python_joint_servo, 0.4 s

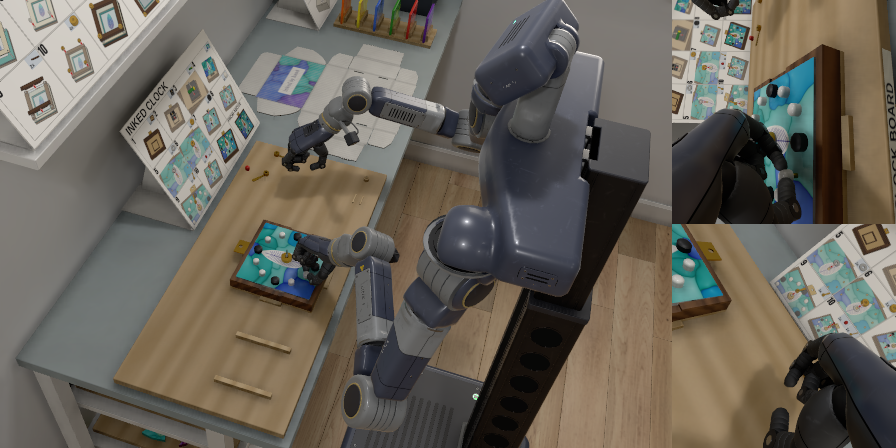R joints 72 43 -78 100 52 -69 -12, 490 -248 94, 0 0 -100, 88 47 0, 12, tips 17 28 106, 18 66 108, 7 43 74, -10 40 66, -21 39 60. L joints 51 28 -112 116 -11 -75 10, 391 31 63, 38 32 -86, -64 77 0, 2, tips 18 -34 106, 18 -57 109, 7 -45 63, -10 -43 57, -22 -42 52. Torso joints 608. Base. Camera 95 982 1330, 16 -65 -74, -95 -30 6
right.servo_j([1.254, 0.752, -1.357, 1.747, 0.901, -1.206, -0.218])
right.gripper.move(0.012)
right.move_thumb(0.017, 0.028, 0.106)
right.move_index(0.018, 0.066, 0.108)
right.move_middle(0.007, 0.043, 0.074)
right.move_ring(-0.010, 0.040, 0.066)
right.move_little(-0.021, 0.039, 0.060)
left.servo_j([0.891, 0.481, -1.961, 2.019, -0.192, -1.306, 0.178])
left.gripper.move(0.002)
left.move_thumb(0.018, -0.034, 0.106)
left.move_index(0.018, -0.057, 0.109)
left.move_middle(0.007, -0.045, 0.063)
left.move_ring(-0.010, -0.043, 0.057)
left.move_little(-0.022, -0.042, 0.052)
torso.move(0.608)
base.move(0.000, 0.000, 0.000)

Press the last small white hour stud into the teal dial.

right.move_ring(-0.010, 0.041, 0.065)
left.servo_j([0.904, 0.485, -1.987, 2.000, -0.203, -1.283, 0.198])
left.gripper.move(0.000)
left.move_thumb(0.017, -0.038, 0.104)
left.move_index(0.019, -0.051, 0.105)
left.move_middle(0.007, -0.044, 0.064)
left.move_ring(-0.010, -0.043, 0.056)
left.move_little(-0.021, -0.042, 0.052)
